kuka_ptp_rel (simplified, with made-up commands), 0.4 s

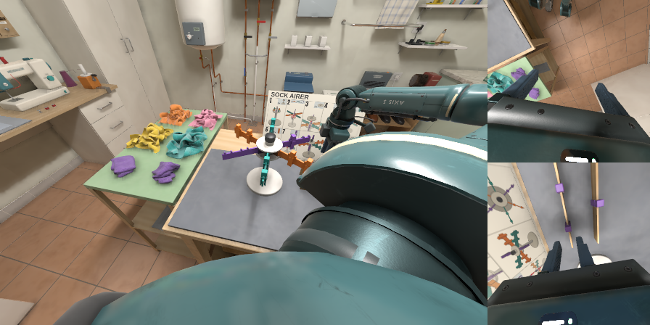R joints 64 114 -81 103 -82 73 131, 230 -592 145, 0 2 -100, -61 79 1, 29. L joints -25 142 59 87 -43 107 -138, 387 228 506, 0 0 -100, 0 100 0, 110. Torso joints 442. Base. Head -42 44. Camera 90 -55 544, 54 -48 -69, -67 -74 0

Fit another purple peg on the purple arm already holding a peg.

R: PTP_REL {A1 -2.54, A2 -2.95, A3 -5.73, A4 -1.62, A5 -1.93, A6 -7.96, A7 1.48}
L: PTP_REL {A1 0.03, A2 -0.06, A3 0.00, A4 0.05, A5 -0.01, A6 0.00, A7 0.01}
